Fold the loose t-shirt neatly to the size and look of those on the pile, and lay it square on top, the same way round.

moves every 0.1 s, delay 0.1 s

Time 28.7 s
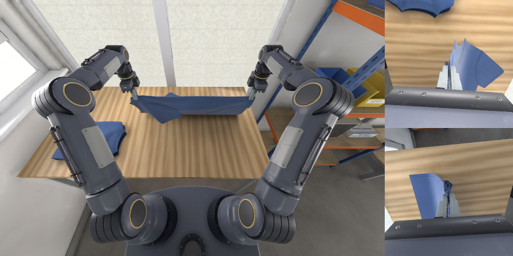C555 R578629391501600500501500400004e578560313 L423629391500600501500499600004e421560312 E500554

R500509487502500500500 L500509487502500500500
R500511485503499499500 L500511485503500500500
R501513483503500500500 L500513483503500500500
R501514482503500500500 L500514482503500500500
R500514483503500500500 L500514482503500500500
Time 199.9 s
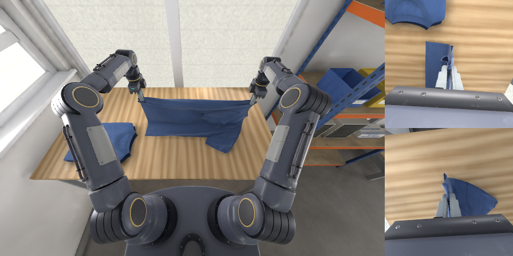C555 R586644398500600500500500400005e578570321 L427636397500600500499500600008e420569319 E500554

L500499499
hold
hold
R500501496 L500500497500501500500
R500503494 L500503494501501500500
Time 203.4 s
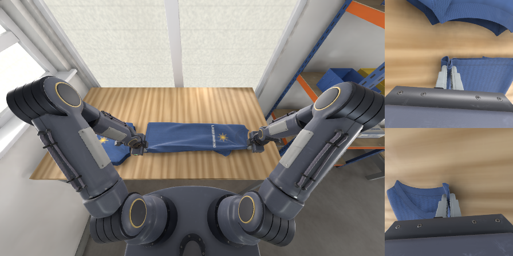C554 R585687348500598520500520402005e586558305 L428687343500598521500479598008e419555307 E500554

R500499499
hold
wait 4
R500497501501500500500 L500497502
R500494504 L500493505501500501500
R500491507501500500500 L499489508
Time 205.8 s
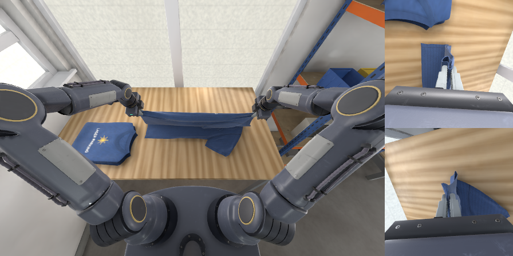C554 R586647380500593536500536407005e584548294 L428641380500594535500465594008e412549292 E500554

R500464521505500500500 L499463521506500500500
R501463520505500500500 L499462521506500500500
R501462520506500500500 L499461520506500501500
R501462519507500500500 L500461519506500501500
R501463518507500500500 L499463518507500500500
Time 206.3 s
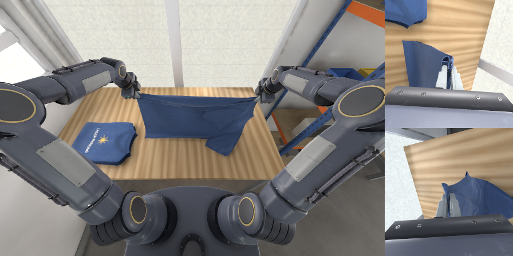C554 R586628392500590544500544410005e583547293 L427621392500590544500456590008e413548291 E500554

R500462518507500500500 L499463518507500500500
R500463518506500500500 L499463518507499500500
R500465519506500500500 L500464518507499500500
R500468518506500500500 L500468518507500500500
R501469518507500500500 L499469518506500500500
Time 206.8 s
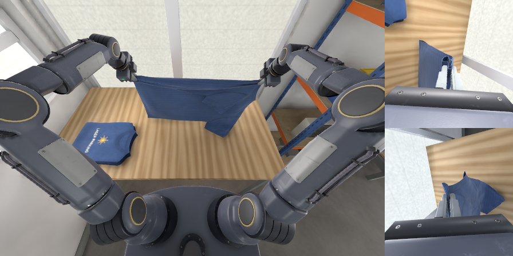C554 R586609403500584554500554416005e582547293 L427602402500584554500446584007e415548293 E500554

R501470518507500500500 L499471518506500500500
R500473518506500499500 L500472518506500500500
R500475519506500499500 L499474519506500501500
R501476518506500500500 L499476519506500501500
R501477517505500500500 L500477518506500500500
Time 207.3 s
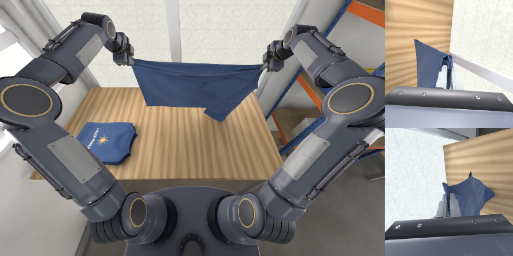C554 R586594413500578563500563422005e580549297 L427587412500578562500438578007e418550298 E500554

R501478517505500500500 L500478516505500500500
R500481516505500500500 L499481515505500500500
R500483514505500500500 L499484514505499500500
R500487511504500500500 L500487511504499500500
R500489509503501500500 L500488509503500500500
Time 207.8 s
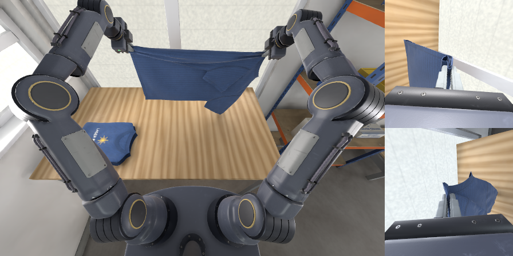C555 R586583422500572569500569428005e579553304 L427577422500573569500431573007e421553305 E500554

R501491508503501500500 L499491508503500500500
R501493506 L499492507
R500494504502500500500 L500494504502500501500
R500495502 L500496502
L499497500501500500500
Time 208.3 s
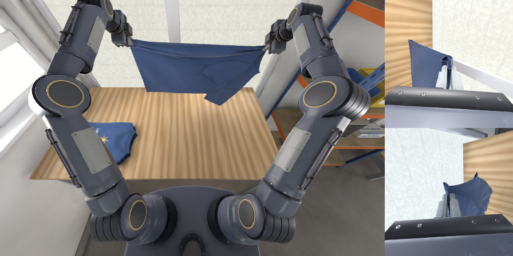C555 R586579427500570572500572430005e577555308 L427572426500570572500428570007e424556309 E500554

R500499499
hold
hold
hold
hold
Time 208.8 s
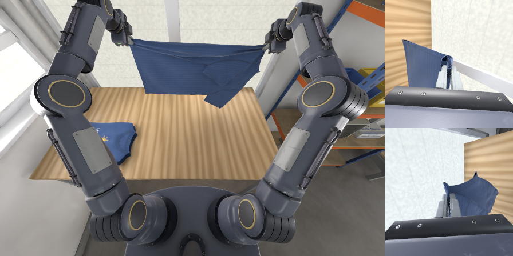C555 R586579427500569572500572431005e577556309 L427572427500569572500428569007e424556310 E500554

hold
R500501497500500499500 L500502497
R500504495 L500505495499499500500
R500508493499500500500 L499508492
R501511491498500500500 L499511491499500500500
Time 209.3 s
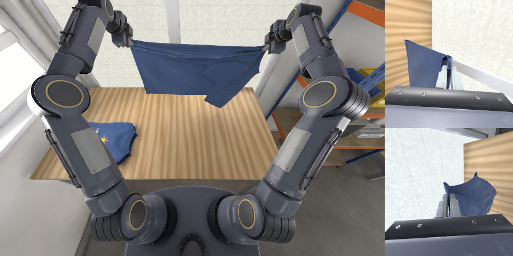C555 R586580427500570572500572430005e577555307 L427573426500570571500429570007e423556309 E500554

R501513488498500500500 L499515489498500500500e490498492
R500516486498500500500 L500519487498500500500
R500520484497500500500 L500522484497500500500
R500523482497500500500 L500525481496500500500
R500526479496500500500 L500528479496500500500
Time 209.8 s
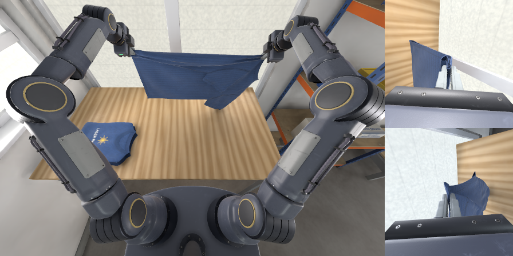C555 R586589421500573569500569427005e580552302 L427583420500573569500431573007e418553303 E500554

R500528477496500500500 L500530477496500500500
R500529476495500500500 L499532475496500500500
R500530474495500500500 L499533474495500500500
R501531473495500500500 L499533473495500500500
R501531473495500500500 L500532473495500500500
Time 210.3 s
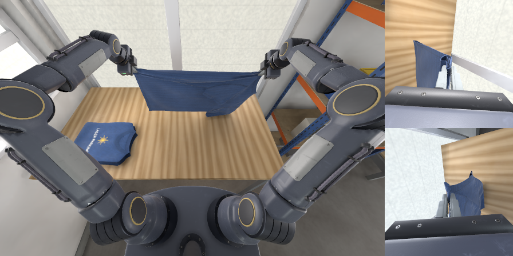C554 R586605409500578563500563422005e582548294 L427600409500578562500438578007e415549294 E500554

R500530473495500500500 L500531472495500500500
R500529472495500500500 L500530471495500500500
R500528471495500500500 L500530470495500500500
R500527471495500500500 L500528470495500500500
R500527472496500500500 L500527470495500501500
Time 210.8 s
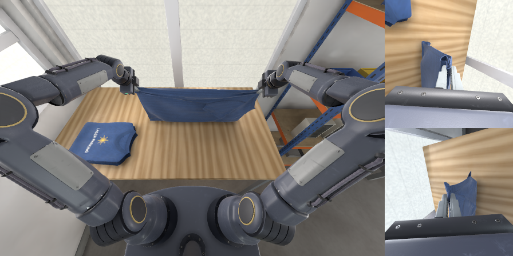C554 R587621395500583555500555417005e583545288 L427617394500583555500445583007e413546287 E500554

R500527471496500500500 L499528470495500501500
R500527470495500499500 L500527470496500500500
R500526470495500499500 L500527469496500500500
R500526470495500500500 L500527468495500500500
R501527470495500500500 L500527468495500500500
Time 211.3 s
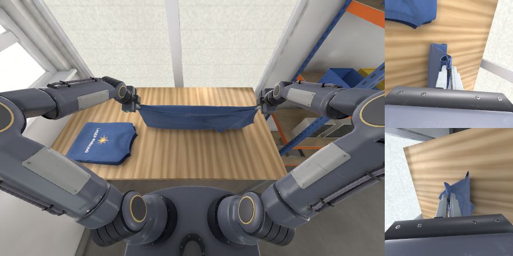C554 R587636380501588548501548412005e584544284 L428632378500587548500452587007e413544282 E500554

R501527469495500500500 L500528468495500500500
R500527469495500500500 L500529468495500500500
R499528469495500500500 L500529468495500500500
R500528470495500500500 L500529468495500500500
R500530469494500500500 L500532466494500500500
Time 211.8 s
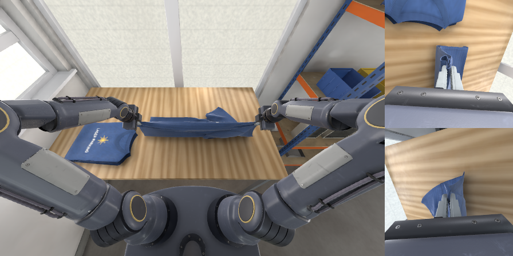C554 R587651364500591541500541409005e585544283 L428648362500591541500459591007e413543280 E500554

R500530468494500500500 L500532466494500500500
R499531468494500500500 L500533466494500500500
R499531468494500500500 L501533466494500500500
R500529469494500500500 L501531467494500500500
R500527470495500500500 L500530468495500500500e506506520
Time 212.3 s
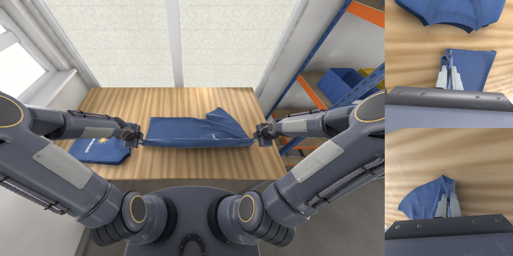C554 R586668347500595531500531405005e586546287 L428666344500595531500469595007e414544285 E500554

R499523474496500500500 L500525473496499501500e509505520
R499518479497500500500 L500520477497499501500e512505519
R499516482497500500500 L500518479497500500500
R500515482 L501518479497500500500
R499515482498500500500 L500518480498500500500
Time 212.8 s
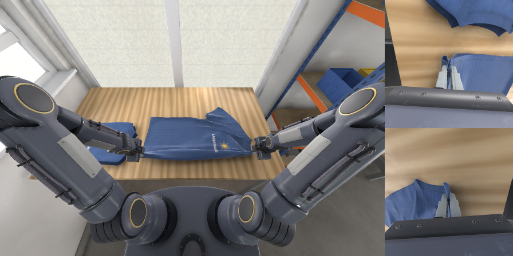C554 R586680335500597524500524403005e586549294 L428679330500597524500476597007e417547294 E500554

R499512484 L500515483499500500500
R499510487498500499500 L500511486499500500500
R500507489 L500508489
R499506491 L501507490
R499504494 L501505492
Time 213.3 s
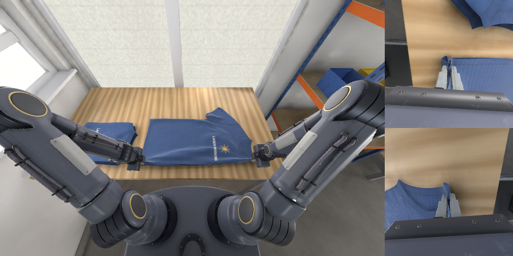C554 R586687327501598521500521402005e585553300 L428686322500598521499479598007e406555296 E500554

R500503495 L500503495
hold
hold
hold
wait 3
R500500499499500501513 L500501499499500500511
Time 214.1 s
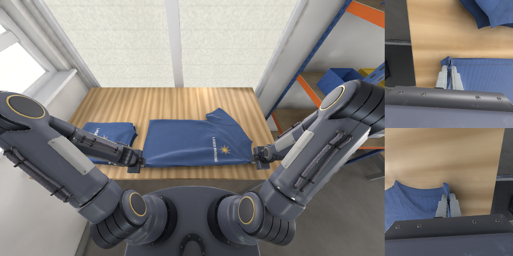C554 R586688325501598521501521402005e585553301 L429688320500598521499479598007e403557296 E500554

R500500499499500501527 L500501498499500500525
R500499499 L500500498
R499498498500500500537 L500499498500500500535
R500497498 L500497498
R500495498500500500517 L500495498500501500525
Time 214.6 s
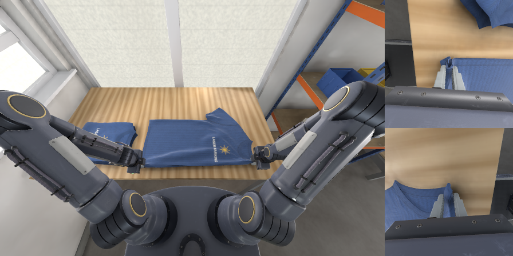C554 R586688325500598520500520402028e586553300 L429688320500598521499479598019e403557296 E500554

R500492499 L500492499499501500500
R500490501500500500504 L500490501499500500505
R500488503499500500500 L500488503499500500500
R500486504 L499486503498500500500
R500486504499500500503 L500486504498500500503
